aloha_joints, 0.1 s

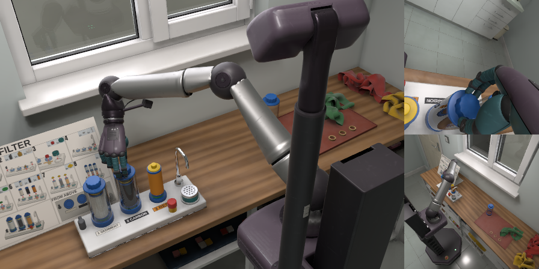R joints -14 55 40 55 3 91 -109, 472 357 1007, 0 -1 -100, -88 47 0, 38, tips 15 19 125, 24 72 125, 7 72 125, -10 40 66, -22 39 60. Torso joints 666. Base. Camera -507 595 1868, 70 -37 -61, -49 -87 -4
[-0.242, 0.964, 0.695, 0.956, 0.050, 1.588, -1.904, 0.39, 0.015, 0.019, 0.125, 0.024, 0.072, 0.125, 0.007, 0.072, 0.125, -0.010, 0.040, 0.066, -0.022, 0.039, 0.060, 0.666, 0.000, 0.000, 0.000]

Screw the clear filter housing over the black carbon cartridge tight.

[-0.222, 0.945, 0.691, 0.997, 0.073, 1.532, -1.859, 0.23, 0.015, 0.020, 0.125, 0.024, 0.068, 0.125, 0.007, 0.069, 0.125, -0.010, 0.040, 0.065, -0.022, 0.040, 0.059, 0.666, 0.000, 0.000, 0.000]
